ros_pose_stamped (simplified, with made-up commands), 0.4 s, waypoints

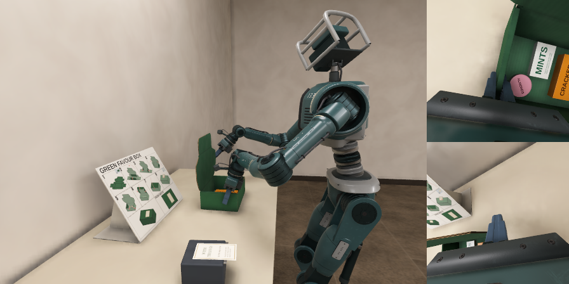R 606 -212 941, 67 23 -70, 1 -95 -30, 0. L 472 118 828, 34 0 -94, 0 -100 0, 9. Base. Camera 247 1185 1266, 24 -96 -16, -97 -24 -4
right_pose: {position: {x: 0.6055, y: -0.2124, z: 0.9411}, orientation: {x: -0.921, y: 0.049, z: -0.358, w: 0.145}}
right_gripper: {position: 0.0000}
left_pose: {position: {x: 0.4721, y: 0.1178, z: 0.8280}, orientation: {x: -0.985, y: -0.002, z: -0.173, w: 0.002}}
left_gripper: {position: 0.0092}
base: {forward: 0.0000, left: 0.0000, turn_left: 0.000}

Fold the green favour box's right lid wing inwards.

right_pose: {position: {x: 0.6138, y: -0.2079, z: 0.9380}, orientation: {x: -0.920, y: 0.048, z: -0.362, w: 0.145}}
left_pose: {position: {x: 0.4722, y: 0.1183, z: 0.8277}, orientation: {x: -0.985, y: -0.003, z: -0.173, w: 0.004}}
left_gripper: {position: 0.0002}
